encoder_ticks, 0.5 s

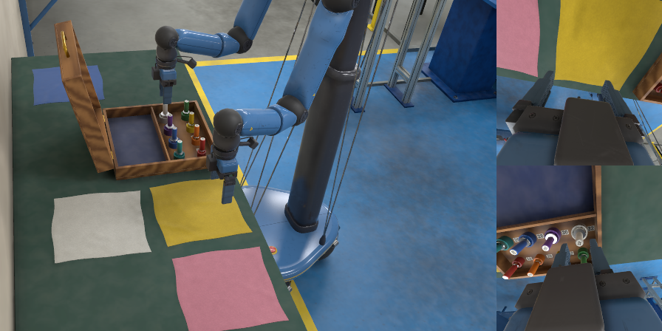R joints -19 16 95 0 -111 19, 505 -69 114, 1 0 -100, 0 -100 0, 40. L joints 30 17 98 0 -115 -30, 467 435 132, 0 0 -100, 0 -100 0, 94. Torso joints 780. Base. Camera 893 1482 1162, -33 -69 -64, -93 34 11
1831,2235,3127,2049,786,2266,40,2385,2239,3160,2048,745,1711,94,780,0,0,2048

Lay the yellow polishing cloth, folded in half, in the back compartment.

1830,2242,3135,2048,768,2267,50,2386,2240,3158,2048,746,1710,94,780,0,2,2048
